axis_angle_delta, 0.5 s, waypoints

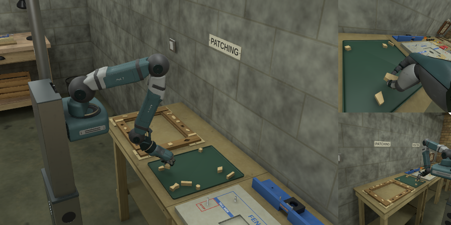R 409 -132 66, 34 24 -91, 58 -81 0, 8, tips 15 31 124, 16 64 125, 7 44 68. Base. Camera -255 -1377 1073, 42 78 -46, 88 -47 0

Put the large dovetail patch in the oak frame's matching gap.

position: 0.2 18.6 0.0; rotation: -0.07 0.06 1.00 32.5; gripper: 0.0; thumb: 0.0 0.4 -0.1; index: 0.1 -0.4 -0.1; middle: 0.0 0.0 0.0
base: 0.0 0.0 0.0
